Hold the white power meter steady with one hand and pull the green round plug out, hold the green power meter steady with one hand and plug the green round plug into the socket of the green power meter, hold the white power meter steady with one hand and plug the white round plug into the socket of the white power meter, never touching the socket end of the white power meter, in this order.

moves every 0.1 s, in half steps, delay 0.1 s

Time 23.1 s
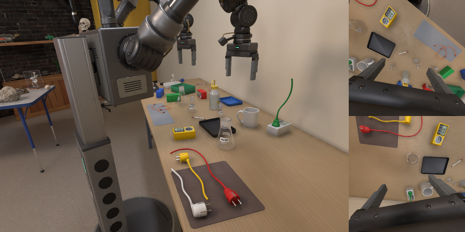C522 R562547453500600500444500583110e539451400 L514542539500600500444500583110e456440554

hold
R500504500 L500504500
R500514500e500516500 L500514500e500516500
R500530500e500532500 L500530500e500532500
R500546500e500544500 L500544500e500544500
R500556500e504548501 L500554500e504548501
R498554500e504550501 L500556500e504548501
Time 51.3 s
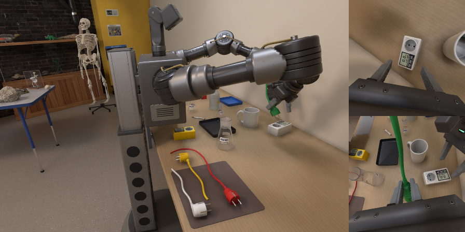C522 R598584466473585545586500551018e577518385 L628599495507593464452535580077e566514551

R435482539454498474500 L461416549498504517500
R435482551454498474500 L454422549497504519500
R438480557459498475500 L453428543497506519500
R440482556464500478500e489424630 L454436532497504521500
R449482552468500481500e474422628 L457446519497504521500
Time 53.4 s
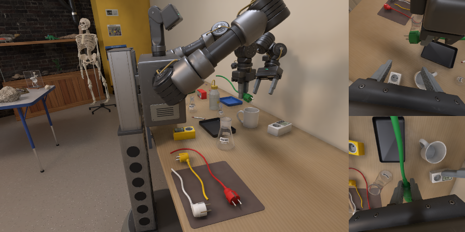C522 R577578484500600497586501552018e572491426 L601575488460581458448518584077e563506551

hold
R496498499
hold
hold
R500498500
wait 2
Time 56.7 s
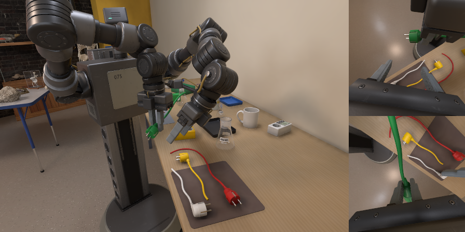C522 R474578407498600498585501447018e416491385 L489576387444581516551518584077e526506447

B479502431
B481502436
L502500501 B483502441
B485502448
B486501454
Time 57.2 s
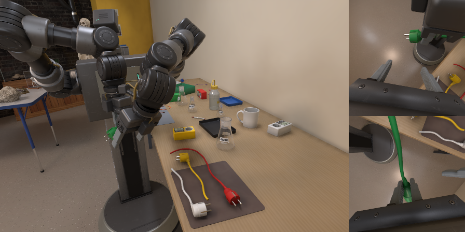C522 R444578408497600498570501429018e385491399 L454576385450581529569518570077e506506435

R502500500 L502500500 B488501461
B490501466
B492501473
R502500500 B494501481
L502500501 B497501489
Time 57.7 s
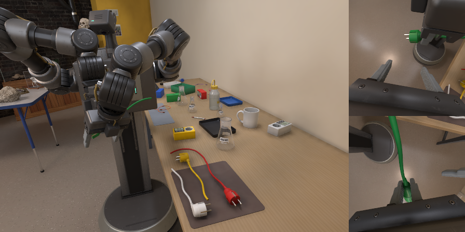C522 R430578411497600499561501421018e372491409 L437576387454582535577518561077e495506431

R504498501 L504500501
hold
hold
hold
hold
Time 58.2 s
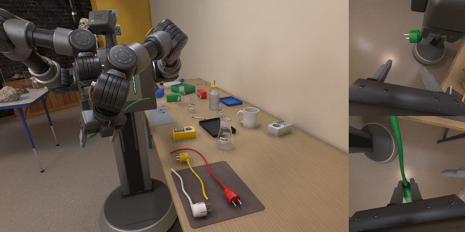C522 R429578411497600499560501420018e371491409 L436576387454581536578518560077e495506431

hold
hold
B500500500
B498500500
B493500500
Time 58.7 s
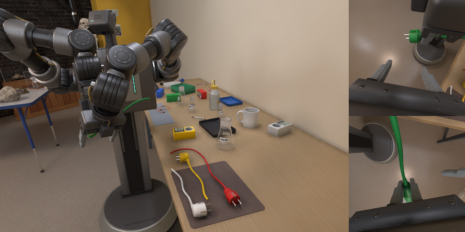C522 R429578411497600499560501420018e371491410 L436576387454581536578518560077e494506431

B486500501
B479500502
B473500504
B467500505
B460499506
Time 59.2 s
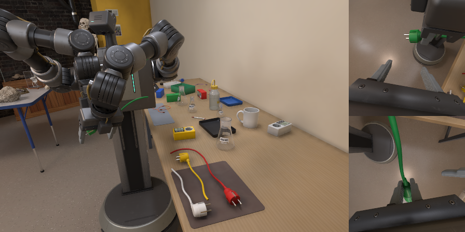C522 R425578420497600499559501419018e367491421 L432576396455581536579518559077e491506441

B455499506
B450499504
B445499502
B440499502
B437499502
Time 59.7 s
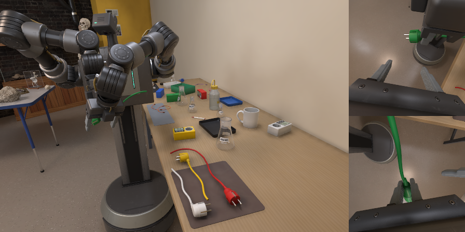C522 R420578445497600499559501419018e362491447 L427576421454581536578518560077e486506467

B433499501
B430499500
B427499499
B425499498
B423499498
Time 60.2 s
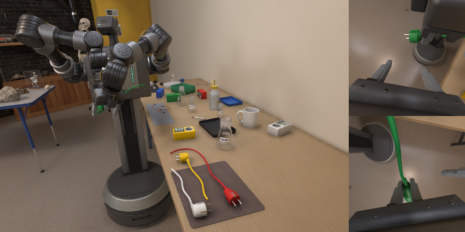C522 R412578483497600499560501420018e354491482 L418576459454581536578518560077e477506503

B422499497
B423499497
B422500497
B423500497
B424500498
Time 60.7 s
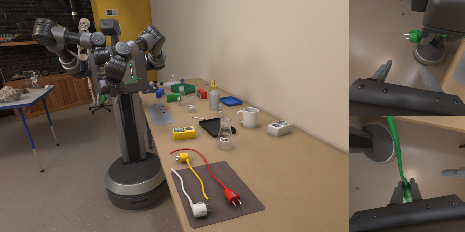C522 R402577522497600499559501419018e344491521 L408576498454581536579518559077e468506541

B426500499
B428500499
B432500499
B434500499
B439500499
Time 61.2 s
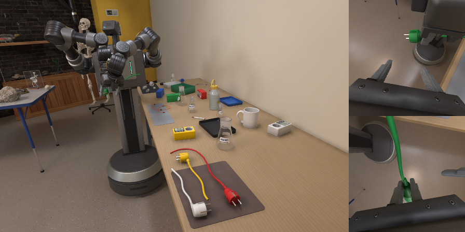C522 R394578554497600499559501419018e335491556 L400576530455581536579518559077e459506576

B444500499
B449500499
B454500499
B459500500
B464500500
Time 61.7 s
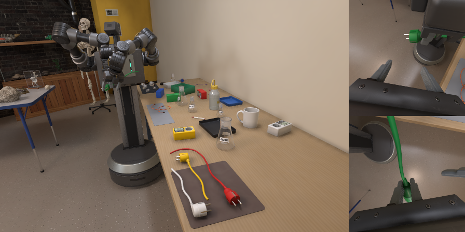C522 R388577581497600499559501419018e329491582 L394576557455581536579518559077e453506601

B471500500
B477500500
B484500500
B490500500
B496500501
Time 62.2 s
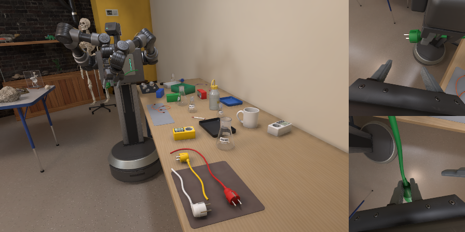C522 R385577593497600499559501419018e327491592 L391575569455582536579518559077e451506612

B500500506
B501500515
B500500527
B500500537
R505498503 L505498503 B500500545
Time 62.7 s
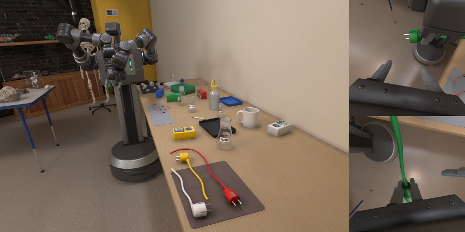C522 R390578594497600499563501422018e334491589 L398576570453581534576518563077e456506617

B500500553
B500500561
B501500569
L502500501 B501500574
B500500579
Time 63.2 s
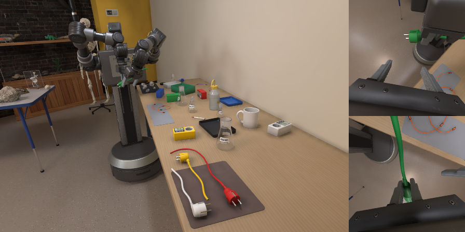C522 R413578598497600498578501437018e360491582 L425576577447581523561518577077e473506636

B500500582
B500500585
R500498502 L499498502 B500500586
B500500586
B500500586
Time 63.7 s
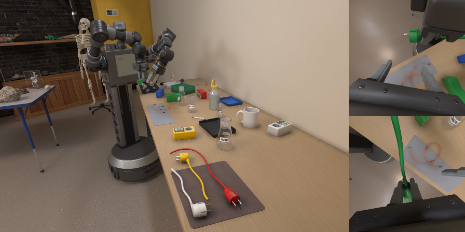C522 R441578613498600497593501462018e396491583 L459576596442581507536518592077e488506668

B500500582
B500500579
B501500573
B501500568
B500500560
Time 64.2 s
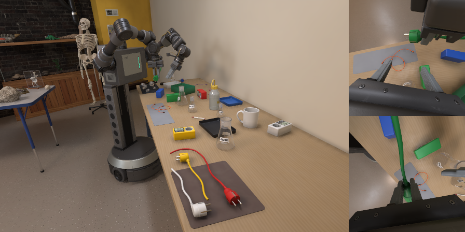C522 R465577636499600497600501492018e428491592 L487576626443581489506518598077e493506699

R498500499 B500500553
B500500545
B500500535
L499500496 B500500525
B500500515
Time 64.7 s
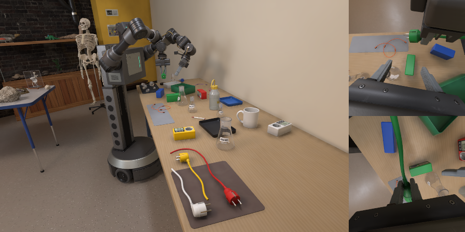C522 R473578649499600497600501506018e443491600 L497576642445581481492518598077e492506716

R497500497 L497500497
hold
hold
hold
hold
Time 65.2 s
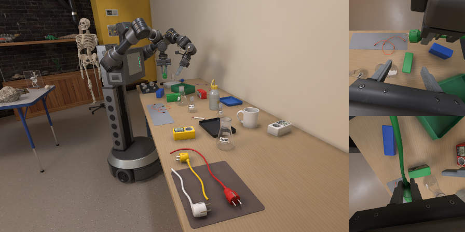C522 R473578651499600497600501508018e445491601 L497576644446581480491518598077e492506717

R501492504 L503506512
R502484508 L508514525
R503478514 L516528546
R507480519e493480522 L521540561
R510494524500498500500e500486527 L523550566500498500500
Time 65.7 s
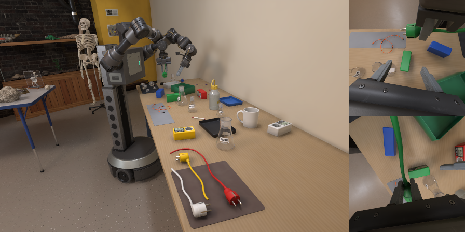C522 R474575652499600497600501508018e444488603 L500580650446582480491518598077e495506723

R511516526 L520554557
R511546526 L513558536
R510570524 L505560511
R510586522 L497556488
R507594521 L493546471
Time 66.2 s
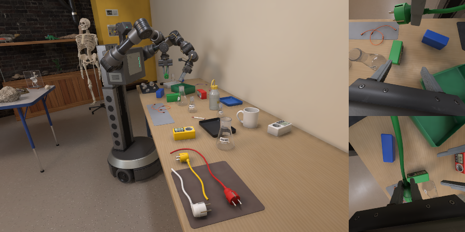C522 R477584659499600497600501509018e451495609 L503594659446581480490518598077e500513728

R505600519500498500500 L488540460500498500500
R506602517 L484536454
R506600515 L484530454
R503592514 L485526458
R502568508501500498500e519546512 L490520469
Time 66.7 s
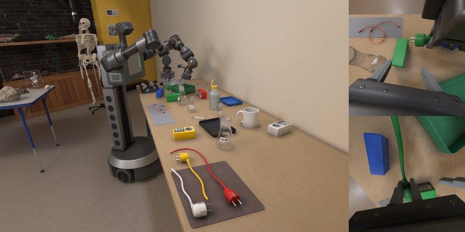C522 R478610663499600497600502510018e461513615 L500603649445581479489517598077e499521718

R501544504e510526508 L493512481
R500520502 L496504491
hold
R500498500
hold
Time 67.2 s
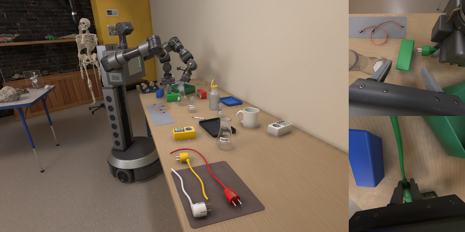C522 R479618664500600497600501510018e463517616 L499606645446581479489518598077e498523716

hold
hold
L501510496502500500490
R500500498 L504522491
R501502496498498500500 L500538485501498498500
R500504494 L498546482500498498500
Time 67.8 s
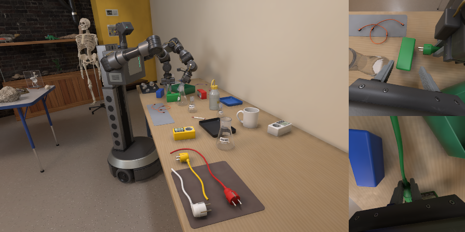C522 R479618664499600497599501510018e463517616 L499610644446582480489517598067e497526713

R500504494498498500500 L489550482
R500504494498498499500 L484544485
R500504492 L481534488
R498504492498498499500 L484524494
R499502494 L489516497
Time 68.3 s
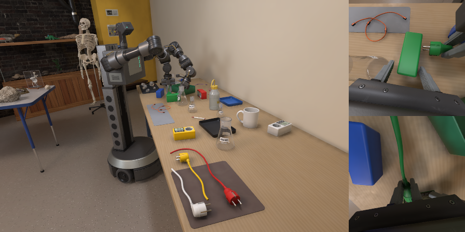C522 R479619662500600495599500512018e463517616 L495620640446582479488517598067e497533710

R499502496496498501500 L496508499500500500460
R501502496 L500500500500500500460
L500498500500500500460
hold
L500500500500500500460
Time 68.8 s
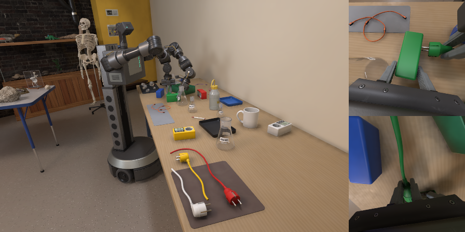C522 R479620661500600493599501513018e463517616 L495620640446582479488517598044e497533709

L498502500500500500460
R500500500 L498502500500500500490
L498504500500500500490
L500506500500500500490
L500508500
L498512500
hold
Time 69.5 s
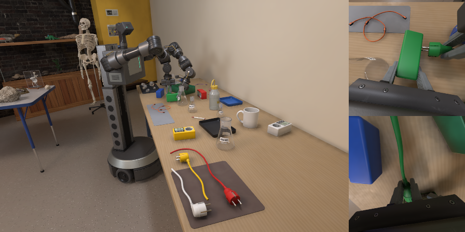C522 R479620661500600493599501513018e463518616 L495620640447582480488517598044e497534709

L498514500
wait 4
R504500499
hold
hold
hold
R501504498496500499500 L499514502502500500500
R501506498489500497500 L499514502506500500500
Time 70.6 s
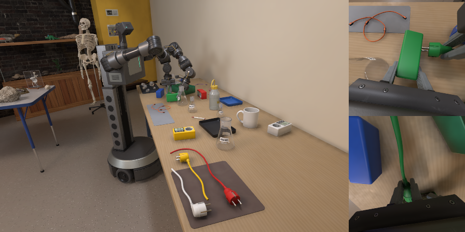C522 R479620661500600493599501513018e463518617 L495620640447582480488517598044e496534709

R501510498481500497500 L499514504511500501500
R500512498474500496500 L500514506515500500500
R500514498472500497500 L498512509515500502500
R501512496476498496500 L498510509515500500500
R502508491483498496500 L500510506513498501500
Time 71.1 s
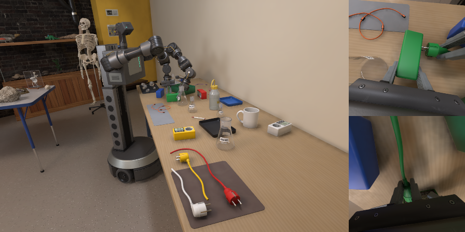C522 R479623660503596473599500513018e465519632 L495621641445583489488505599044e493535703

R501504487 L499508502510500500500
R501502489496500499500
R502500491 L500506498
R501500496
hold
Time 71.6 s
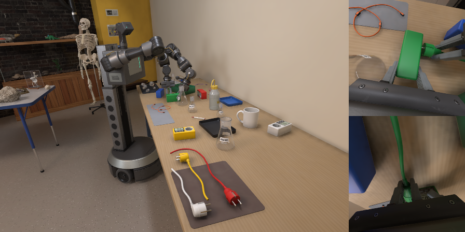C522 R479623658504595469599500513018e465519634 L495621642445583493488501599044e491535701

hold
hold
hold
R500500498502502500500
hold
R500502494
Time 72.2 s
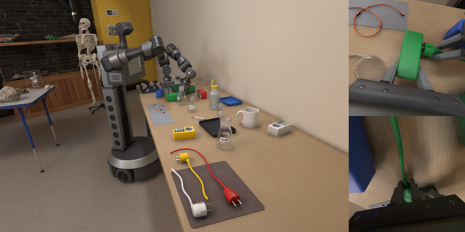C522 R479623658504595470599499513018e465519633 L495621642445583493488501599044e491535700

R501502489
R503500487
R501498487
R501500487
R501500487
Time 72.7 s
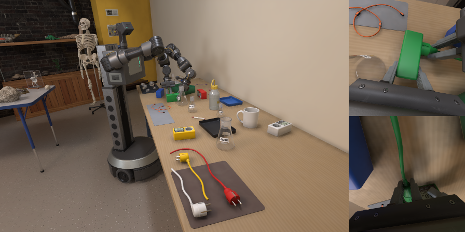C522 R479624655505595470599499513018e465519631 L495621642445583493488501599044e491535700

R502500485
R503500487
R504500484 L499506504500502500500
R504498483 L498506507500504500500
R503498481 L497506511502508500500
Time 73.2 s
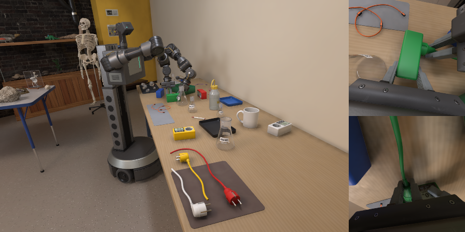C522 R480624653504595470599500513018e465518628 L495621641445583492487501599044e491535701

R504498483496502499500 L496506516502510501500
R505498480 L496508517502510501500
R506498476 L495508520502512501500
R505498472 L495508522504516501500
R506498468 L494508524505518503500
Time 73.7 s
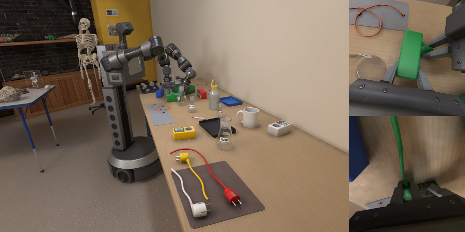C522 R480623652504596471599500512018e465518627 L495621642445583492488502599045e492535701

R506498466491502498500 L492508525507518502500
R506498466 L490508527505518503500
R500500502500500500500 L500500500500500500500
hold
hold
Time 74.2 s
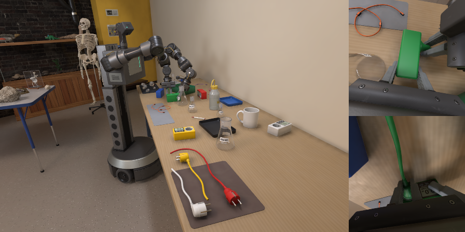C522 R480623651504596472599500513018e465518626 L496621642445583492488502599045e492535701

L498500500500502500490
L499500502500502500490
L499500502500502500490
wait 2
R500500502 L498500499
R499500504 L499500496
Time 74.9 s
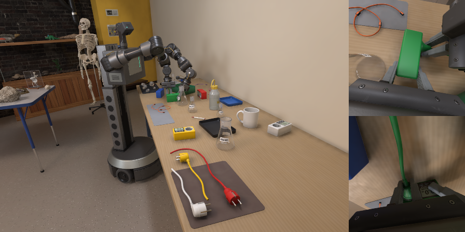C522 R480623651504596471599500512018e465518626 L496621642445583492488502599045e492535701

R500500508
R499500511 L500500494
hold
hold
hold
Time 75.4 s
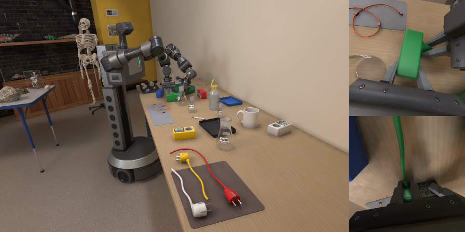C522 R480623652504595471599500512018e465519627 L496621642445583494490501600045e491536700

hold
R500500506 L499498496
R499500504 L500498498498498500500
R500500502500498500500 L500500500498500500500
R500500500500500500516 L498500500500502500522
R500498500 L498498500
R500496500 L502496501
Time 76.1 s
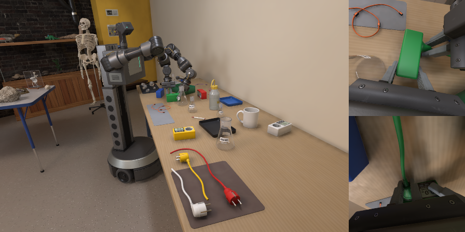C522 R480623652504595470599500512031e465519627 L495621642445583494491501600062e491535700

R500484502 L511482501
R499470504 L517466504
R498452507 L524444504
R498440507500502500525 L527430510500498500495
R497430497504506499500 L528426522502492500500
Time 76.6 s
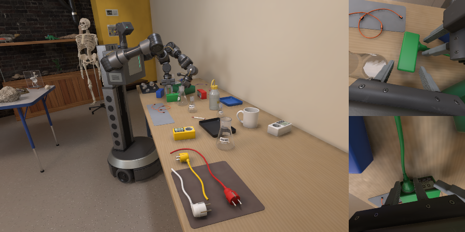C522 R480615653504596471599500512048e463512626 L500611643445583494491501600064e491530701

R499428480507514496500 L528432536504488501500
R500428457513522495500 L526446553506482500500
R502430442519530493500 L527458565508478498500
R503430431521536493500e445456386 L528466578510476498500
R505432429523540492500e436462386 L526468580510474498500
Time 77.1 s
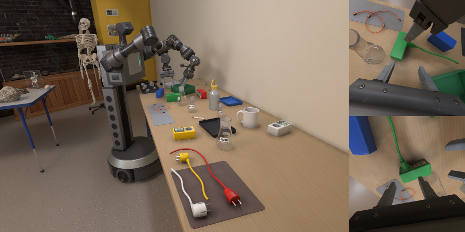C522 R480597642504598482599494491059e453500606 L507598657447584490475496597061e496516716

R507430430525542492500 L526470586510474498500
R510428432527546491500 L524470589510472498500
R516428438529548491500 L520472588512472497500
R522430449530552488500 L516472587511470495500
R531436466532554488500 L510476582511472493500e505472587
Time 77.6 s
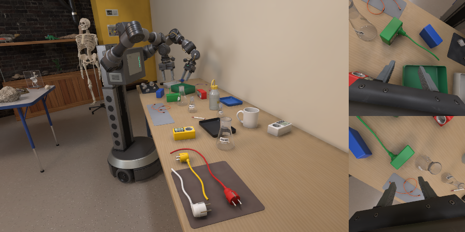C522 R484579626509599504587494451059e435495580 L513591678453587485452489587061e499505738

R537438483532556488500 L507478577511472493500e505484587
R547444505532556488500 L500484566511474493500
R553452524532554488500 L497490554508474492500
R561460545532554488500 L490496544508476490500
R566466558530552488500 L488500536505478488500
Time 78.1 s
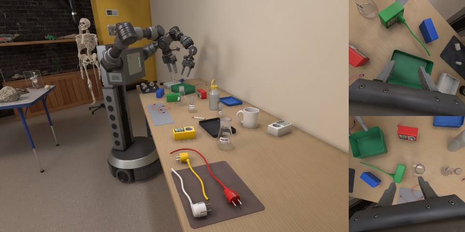C522 R496565628526594523553506415059e429498572 L512587694464591482432488572061e499501758

R567474572530550488500 L486504528505480486500
R567480578528548489500e539510532 L485508522503480487500
R566488584526544489500e543508541 L485510514503482487500
R565492585524542490500 L484514510501484487500
R560498582522538490500 L485518506501486487500
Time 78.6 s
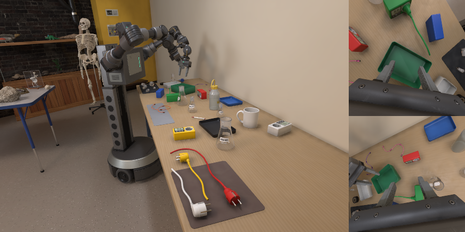C522 R512561647545584529517524404059e440501581 L509589699478595479420494559061e498500769

R554500575520534491500 L487520505500488490500
R539504556515524492500 L490516502500492492500
R526504537509516496500 L494510501500494494500
R513502517 L496504499
R503500505501502498500
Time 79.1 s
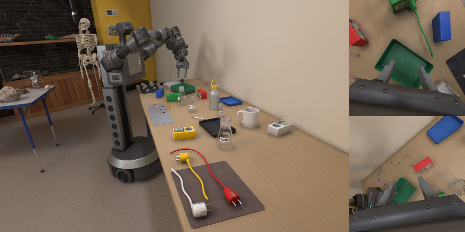C522 R522561660554579529499535406059e448504590 L507593700486597478415500553061e498500771

R500500498
hold
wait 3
R498498500
hold
hold
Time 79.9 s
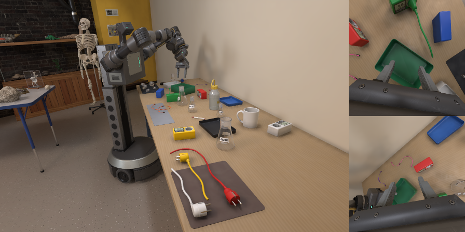C522 R521561660555578529500535406059e448504590 L507593700486597478415500553061e498500771

hold
B500500498
B499500492
B498500484
R498500499 B498500474
R497500497 B497500465
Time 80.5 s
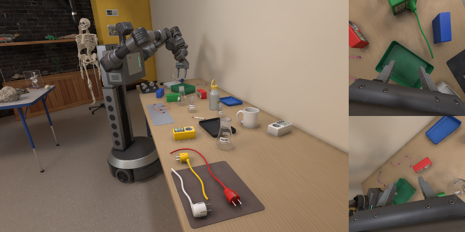C522 R519561655556578527496535406059e443504587 L506593695485597479417500556061e500500767

B496500456
R499500496 L499500496 B495500449
B495500442
R498498499 B495500435
B494500430
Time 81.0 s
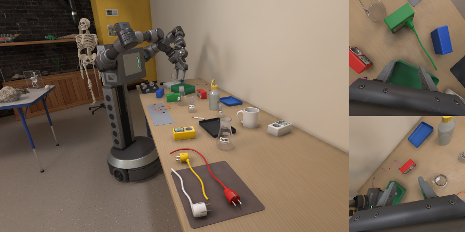C522 R508561633560578517481535408059e418504578 L501593675482597481428500569061e508500743

R498500499 B493501424
L498498500500502500500 B492501420
B493501417
B493501414
L500500498 B492501413
